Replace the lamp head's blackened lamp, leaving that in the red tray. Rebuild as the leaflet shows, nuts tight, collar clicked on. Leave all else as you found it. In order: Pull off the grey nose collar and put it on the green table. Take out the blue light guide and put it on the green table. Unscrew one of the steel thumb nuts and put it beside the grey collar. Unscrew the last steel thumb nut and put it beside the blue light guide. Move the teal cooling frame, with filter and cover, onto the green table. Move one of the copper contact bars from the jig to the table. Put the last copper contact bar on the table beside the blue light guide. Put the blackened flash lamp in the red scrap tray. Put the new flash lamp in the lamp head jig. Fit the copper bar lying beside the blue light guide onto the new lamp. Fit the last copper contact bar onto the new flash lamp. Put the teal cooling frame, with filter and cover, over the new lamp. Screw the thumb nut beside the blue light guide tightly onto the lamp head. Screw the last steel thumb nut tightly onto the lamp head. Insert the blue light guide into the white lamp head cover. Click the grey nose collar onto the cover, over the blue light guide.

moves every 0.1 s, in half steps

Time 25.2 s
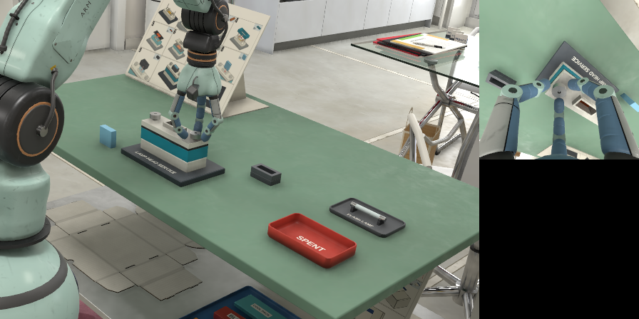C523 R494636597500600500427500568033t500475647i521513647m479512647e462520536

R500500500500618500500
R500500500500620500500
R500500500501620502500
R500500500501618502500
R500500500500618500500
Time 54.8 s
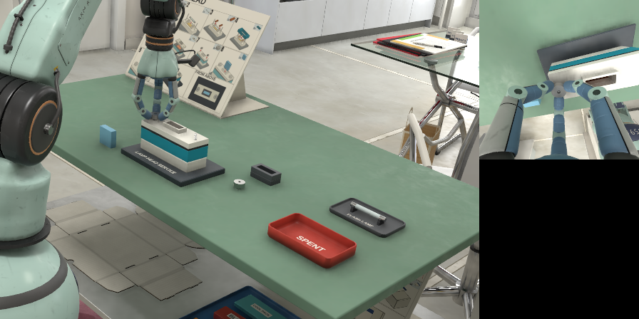C523 R470637621500600500506500400019t500482647i514509647m484508646e453527549

R500498500500400500500t500512494i485491491m514492492
R500500500500382500500m515493492
R500498500500380500500
R500498500499380498500
R500498500499382498500
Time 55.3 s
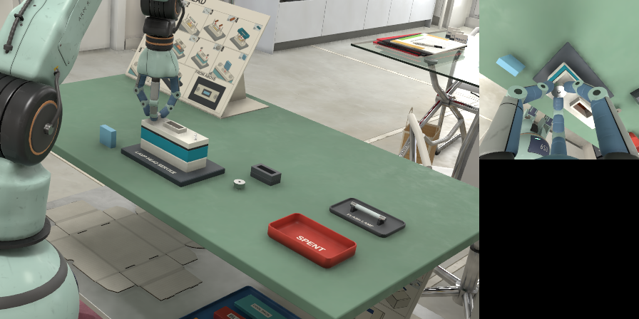C523 R470637621500600500591500459019t500482646i514509646m484508646e453527549

R500498500500380500500
R500498500500380500500
R502498499500382500500i487489492m516494492
R502498499500380500500
R500498500500382500500
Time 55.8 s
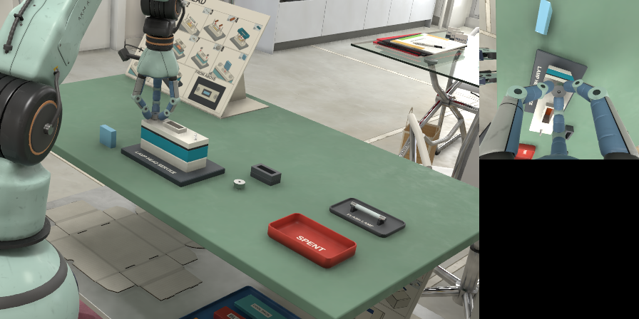C523 R470636621500600500576500565019t500482646i515508647m485508646e453527549

R500498500499380498500
R500500500499382498500
R500500500500382500500
R502498499500380500500
R502498499499378498500
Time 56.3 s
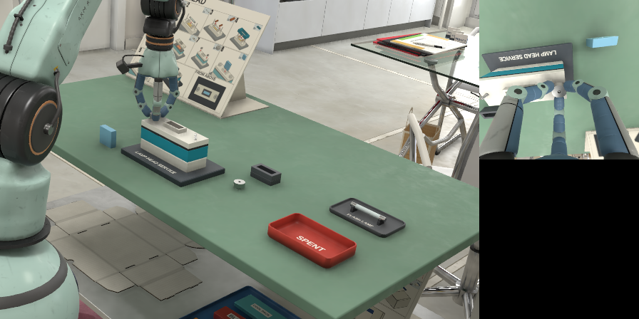C523 R470636621500600500486500599019t500482646i515508647m485509646e453527549

R500498500499378498500
R500498500500382500500
R501500502500382500500t500511495i485490491
R500500500500380500500
R500498500499380498500
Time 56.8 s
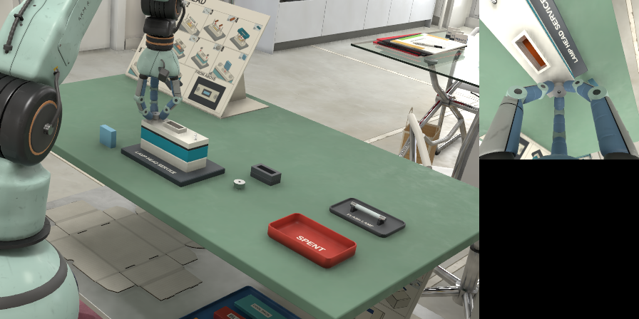C523 R470636621500600500402500519019t500482646i515508647m485509646e453527549

R500498500499380498500
R500500500500382500500
R500500500500380500500
R500498500502382499500
R500498500500388500500
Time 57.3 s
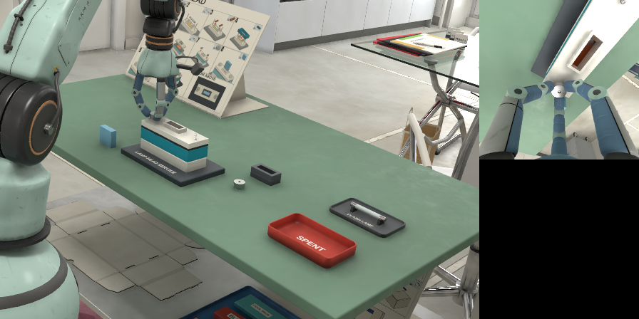C523 R470636621500600500439500421019t500482646i515508647m485509646e453527549

R502500499500430500500
R501500502500474500500
hold
hold
R500498500500502500500t500508497i488493494m511494495
